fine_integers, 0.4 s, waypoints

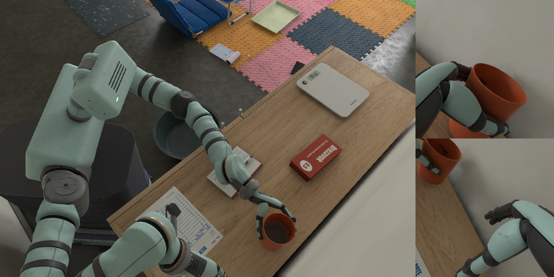R 553 -399 934, 0 0 -100, 93 -37 0, 81, tips 13 -10 103, 18 89 104, 3 90 105. L 730 -297 879, 13 -96 -23, -99 -13 0, 65, tips 12 0 104, 17 -78 105, 3 -78 105. Camera 567 -484 1626, -3 53 -85, 100 5 0
55345,-39864,93364,-26012,-17581,29,8060,1260,-1035,10330,1784,8898,10428,338,8962,10528,72983,-29691,87895,14914,-12987,11723,6542,1196,-37,10426,1709,-7828,10497,329,-7850,10542

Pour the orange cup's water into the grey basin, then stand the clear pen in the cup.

55324,-39841,93378,-26012,-17580,39,8060,1258,-1031,10331,1785,8895,10429,337,8960,10529,71247,-25347,91563,14802,-13080,11615,5089,1371,-2481,10374,1678,-6230,10518,351,-7010,10518
